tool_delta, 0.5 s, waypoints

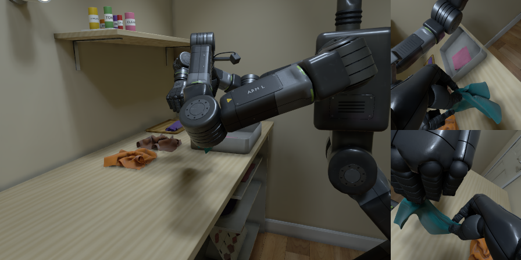R -36 200 1022, 18 98 -7, -37 0 -93, 0, tips 15 38 125, 17 52 126, 7 45 63, -10 43 56, -22 42 51. L 43 149 993, -16 99 6, -36 0 -93, 0, tips 14 -42 124, 16 -56 126, 7 -45 63, -10 -43 56, -22 -41 51. Base. Camera 1191, 0 24 97, 100 2 0

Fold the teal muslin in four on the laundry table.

R500501500500500500500t504533485i506469484m500499501r501500500l501499501 L500500500500500500500t504471486i506529485m500500500r500500500l501501501 B500500500
